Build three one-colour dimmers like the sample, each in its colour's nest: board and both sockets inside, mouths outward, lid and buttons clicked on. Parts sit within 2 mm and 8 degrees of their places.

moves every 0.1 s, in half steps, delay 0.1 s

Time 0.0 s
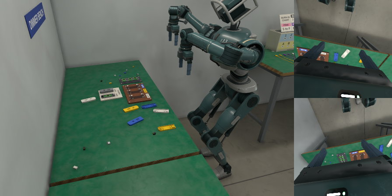C530 R545615648501600500525500403110e570573718 L554633561501600500525500403110e596587500

hold
R500506500 L500506500
R500520500e500518500 L500520500e500520500
R500536500e500536500 L500536500e500536500
R500542500e500544500 L500542500e500542500
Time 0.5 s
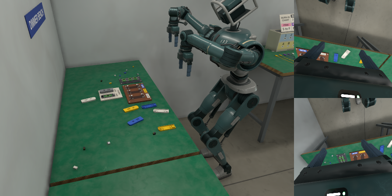C530 R545618648501600500525500403110e570574719 L554636561501600500525500403110e596589500

R500538500e500540500 L500538500e500540500
R500526500e501530498 L500526500e500530500
hold
hold
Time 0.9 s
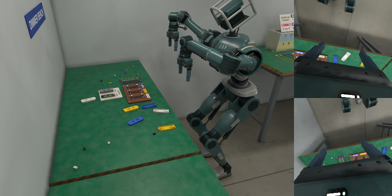C530 R545625648501600500525500403110e570583718 L554643561501600500525500403110e596597500

R500500500
hold
L500502500
B501500501
B507498503
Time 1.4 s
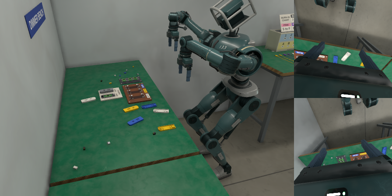C530 R545625648501600500525500403110e570583718 L554643561501600500525500403110e596597500

B518496508
B529494514
B539492519
B547490522
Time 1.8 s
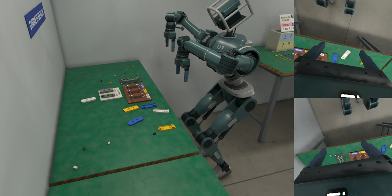C530 R537625646500600500528500404110e560583716 L548643559500600500527500404110e592597499

B554489525
B559488528
B562488529
B563488530
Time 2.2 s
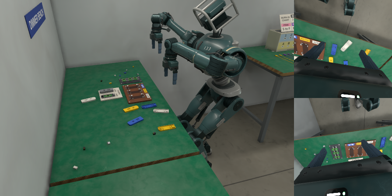C530 R511625636501600500535500406110e529583708 L529643550500600500534500406110e577597494

B563488530
B561488529
B556488526
B549490523
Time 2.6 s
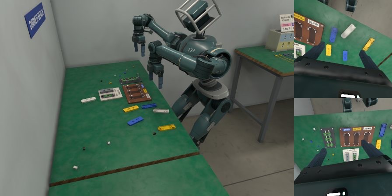C530 R481625622501600500543500410110e493583695 L507643538500600500543500410110e560597486

B541492520
B533493516
B523495511
B511498505
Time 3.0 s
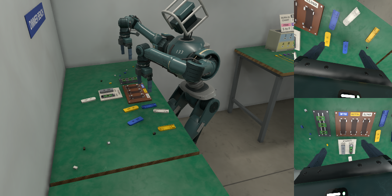C530 R462625610501600500549500413110e468583684 L492643528501600501548500413110e549597480

hold
hold
hold
hold
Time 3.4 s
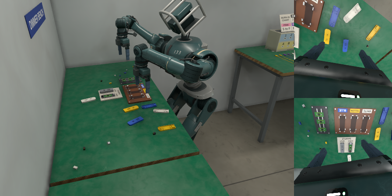C530 R459625609501600500550500413110e465583683 L491643527500600501549500413110e547597479

hold
hold
R497512511 L515500505500506500460
R490528526 L536502513500512500460
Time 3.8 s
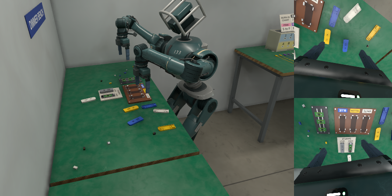C530 R459625609500600500550500413110e465583683 L491643527500600500549500413110e547597479

R484550545 L564508523500522500460
R479568563 L583520531500530500462
R474576572 L579546530500534500500
R474578574 L566574524498534499500e524526484
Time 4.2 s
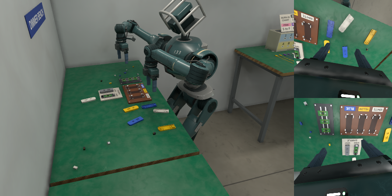C530 R455637620501600500550499413110e467593692 L505646532500600500532500405074e553599476

R475578570 L545592516498534499500
R477574568 L530604511500536500500
R483554551 L519606508501536498500
R488536532 L517600505500532500500
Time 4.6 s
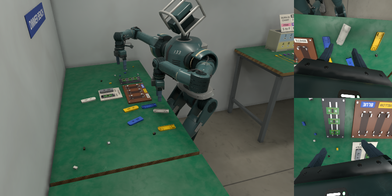C530 R450654635501600500550499413110e474609705 L515667536500600500505500400059e556608473

R493516515501500502500 L513574504500524500500
L508546502500516500500
L504522501
hold
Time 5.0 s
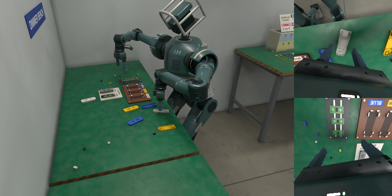C530 R449657638500600500550500413110e477613708 L517682536500600500488500401059e555617472

hold
hold
L500508500500500500485
L502518501
L503522503
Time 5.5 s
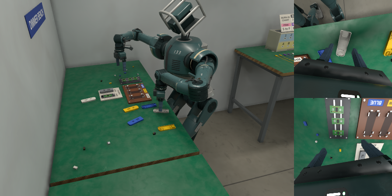C530 R449657638500600500550500413110e477613708 L518682536500600500489500401058e555618472

L501522502e498508499
L500516500e498502501
L498510499
hold
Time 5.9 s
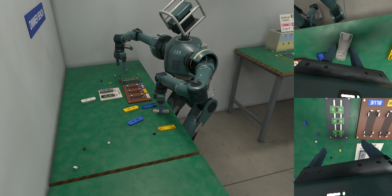C530 R449657638500600500550500413110e477613708 L518687537500600500489500401044e555620473

L500502500
L500500500500500500483
hold
hold
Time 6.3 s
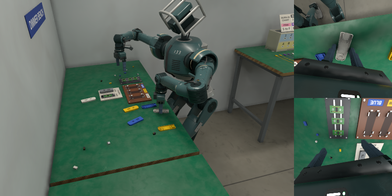C530 R449657638500600500550500413110e477613708 L518688537500600500489500401039e555620473

hold
hold
L500500500502500501492
hold
L502500501500500500500
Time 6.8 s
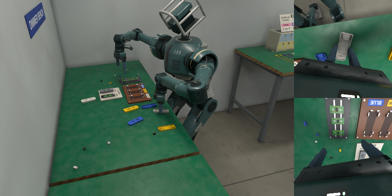C530 R449657638500600500550500413110e477613708 L518688537500600500489500401033e555620473

hold
L500498500
L498482501
L491462508500498500500
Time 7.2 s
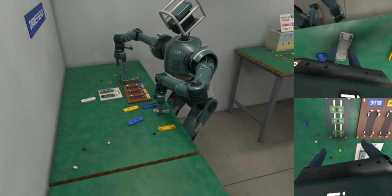C530 R449657638500600500550500413110e477613708 L518687537500600500489500401033e555620472

L470444531500492500500
L446438555500486500500
L426456574500482500500
L413480587500478500500e386484572
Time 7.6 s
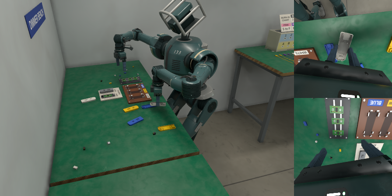C530 R449657638500600500550500413110e477613708 L511676543500600500495500400033e545615477

L410496592500476500500e391490584
L410502592502476501500
L411508588502476501500
L417516582501476502500
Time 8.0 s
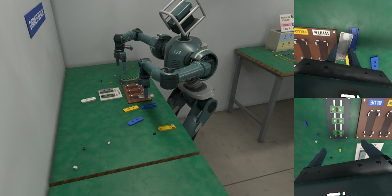C530 R449657638500600500550500413110e477613707 L492674563501600500512499401033e522613495

L444526556501482502500
L468530530501490502500
L484520512
L495508503500498500500
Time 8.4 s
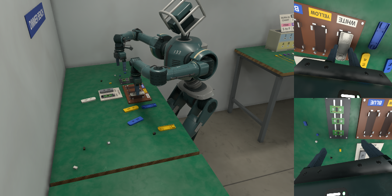C530 R449657638500600500550500413110e477613708 L479679576500600500525500403033e512616509

hold
hold
hold
hold
L501506498
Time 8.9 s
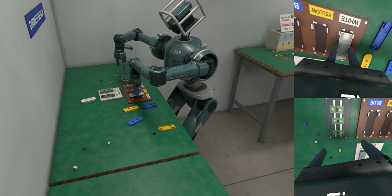C530 R449657638500600500550500413110e477613708 L479680576500600500526500403033e511617509

L501512498
L501514498
L498512499
L498512499
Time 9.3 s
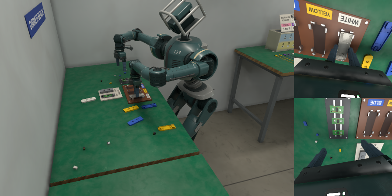C530 R449657638500600500550500413110e477613708 L479682576500600500526500403033e511618509

L500512500
L500514500
L500510500
L500506500
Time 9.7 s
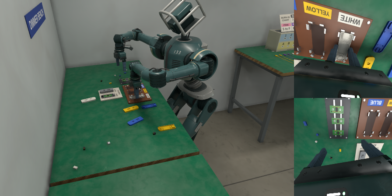C530 R449657638500600500550500413110e477613708 L479685576500600500526500403033e511619509

hold
hold
L500500500499500502510
hold
hold
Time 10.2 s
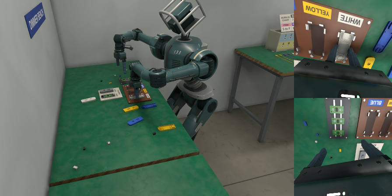C530 R449657638500600500550500413110e477613708 L479685576500600500526500403037e511619510

hold
hold
hold
R503502505500514500460 L501480498
R505504512500530500460 L498458491
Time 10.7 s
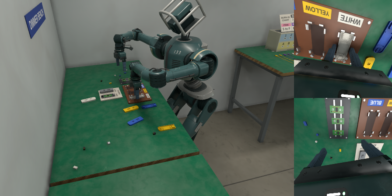C530 R449657638500600500548500413110e477613708 L479684576500600500526500403043e511619509

R506514516500550500460 L492436464500498500500
R507524517498570499460 L485426433500496500500
R506530514498582499460 L477446403501492498500
R505532512500584500461 L474474386501490498500
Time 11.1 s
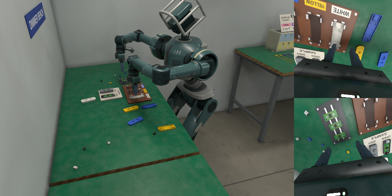C530 R450661642500600500507500400074e480616710 L476671565500600500528500404043e515612504

R503536509500586500500 L471490374500488500500
R502536507500584500500 L473498375500490500500
R501536504500584500500 L471502374500490500500
R501536502500584500500 L470502376500488500500
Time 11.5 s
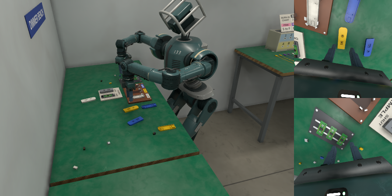C530 R451669644500600500445500416040e483619712 L470669538500600501536501407043e526612491

R501536502500584500500 L471500374498488499500
R501532504500578500500 L473500375498490499500
R501524502500560500500 L472500379500490500500
R502516501499538502500 L474500386499490502500
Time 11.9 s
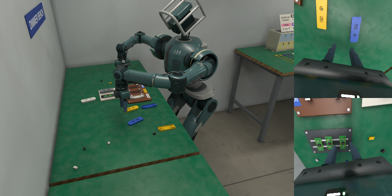C530 R451676644500600500407500462040e483620712 L463669510501600500544500410043e533613484

R500508500499518502500 L480500415499492502500
L487500446
L492500477498498499500
L498500493
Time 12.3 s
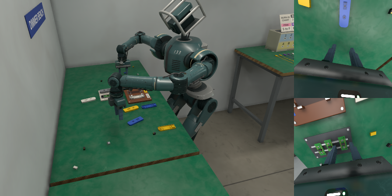C530 R451678644500600500403500474040e484620712 L460669494500600501548501412043e534614484

hold
hold
R499512502500500500483
R499524504
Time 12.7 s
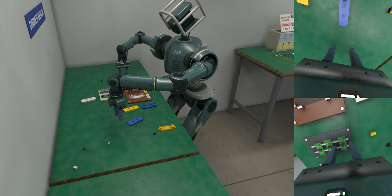C530 R451678644499600500403500474040e484620712 L459669493500600500548500412043e534614484

R499524504
R499518502
R500512500
R500508500
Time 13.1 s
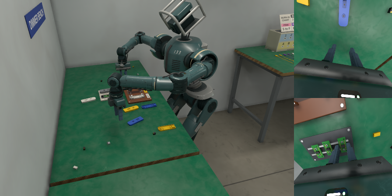C530 R451683645500600500403500474023e484620713 L459669493500600500548500412043e534614484

hold
R500502500
R500500500500500500485
hold
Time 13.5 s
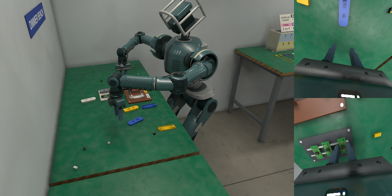C530 R451683645500600500403500474023e484620713 L459669493500600500548500412043e534614484

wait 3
R500500500500500500495
hold
hold
R501482498
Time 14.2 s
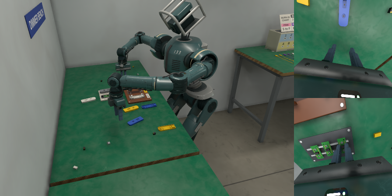C530 R451683645500600500403500474012e484620713 L459669493500600500548500412043e534614484

R501464490500496500500
R503452461500480500500
R508452431501462498500
R516468405501446498500
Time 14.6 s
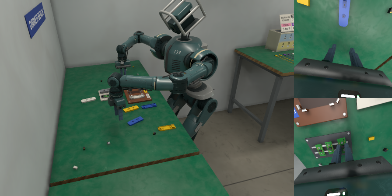C530 R452675639500600500407500464012e481618711 L459669494500600500548500412043e534614484

R523488390500436500500e415446416
R531498384500432500500
R534500387498432499500
R542502387498430499500
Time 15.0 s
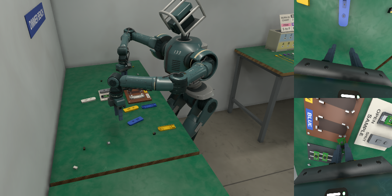C530 R457672615500600501434501425012e463608693 L459669493500600500548500412043e534614484

R547500391498432499500
R552500395498432499500
R558502396498430499500e471484372
R560508403500434500500e480490377
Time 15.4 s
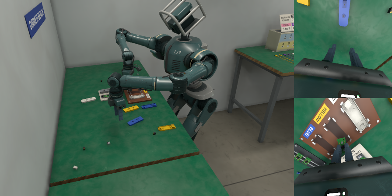C530 R468673592500600501481501402012e450602666 L459669493500600500548500412043e534614484

R559514415500438500500e492498387
R539524445498452499500
R519530472498470499500
R507522492498486499500
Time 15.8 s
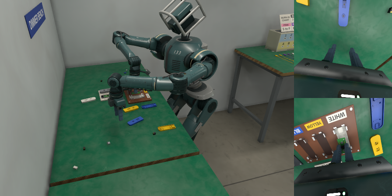C530 R479677576500600501522501403012e448602643 L459669493500600500548500412043e534614484

hold
hold
hold
R502508501
R504514501500498500500
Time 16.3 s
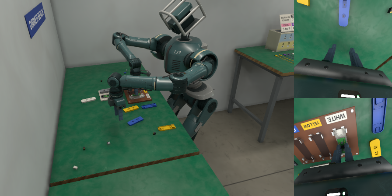C530 R479679576500600500526500403012e448603642 L459669493500600500548500412043e534614484

R504514501
R500512500
R499510502
R500506500
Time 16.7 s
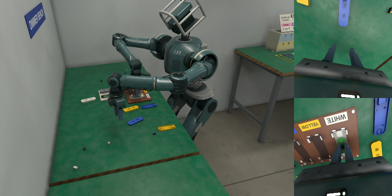C530 R480681576500600500527500404012e447605641 L459669493500600500548500412043e534614484

R500506500
R500506500
R500504500
hold
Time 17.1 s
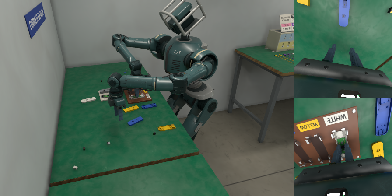C530 R480683576500600500527500404012e447606641 L459669493500600500548500412043e534614484

hold
R500502500500500500510
R500500500500500500507
hold
hold
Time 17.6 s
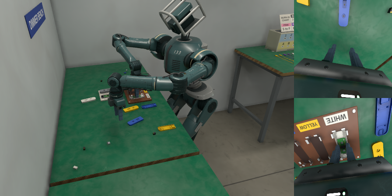C530 R480683576500600500527500404019e447606641 L459669493500600500548500412043e534614484

hold
hold
R498482501
R494462507500504500521
R472452531500522500500
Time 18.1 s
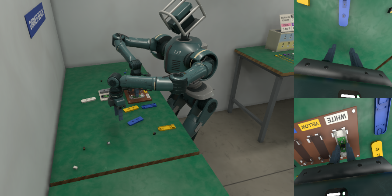C530 R479680576500600500526500404020e447605641 L459669493500600500548500412043e534614484

R447454559500540500500
R430472579500560500500e512486612
R427492591501578498500
R430500600501586498500
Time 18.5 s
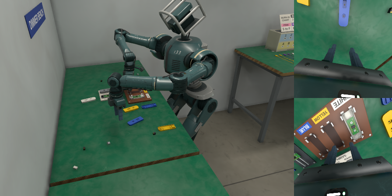C530 R467672590500600499490500401040e449601659 L459669493500600500548500412043e534614484

R435502606502586501500
R440500609502586501500
R450500610500584500500
R457502615500584500500
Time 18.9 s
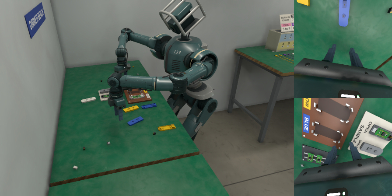C530 R453672614501600500430500428040e458606686 L459669493500600500548500412043e534614484

R461502618502586501500
R468500620502588501500
R475500620502586501500
R482500622502586501500
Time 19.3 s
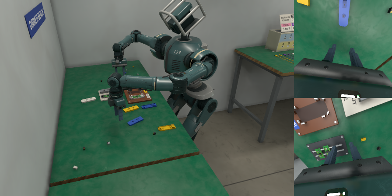C530 R446672640501600499401500486040e475615707 L459669493500600500548500412043e534614484

R489502626502588501500e595550551
R498502625502586501500e594554541
R505500623502586501500e589550529
R513500625502588499500
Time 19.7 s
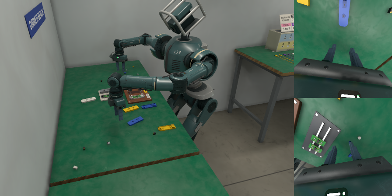C530 R444673667500600499413500550040e496626718 L459669493500600500548500412043e534614484

R520504623501588498500e585512517
R522516613502584501500e580496513
R525528599502578501500
R518536566502558501500
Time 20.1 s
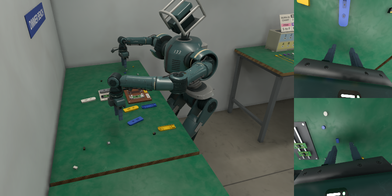C530 R449675692500600499462501593040e516631722 L459669493500600500548500412043e534614484

R507536531502536501500
R503524511502518499500
hold
hold
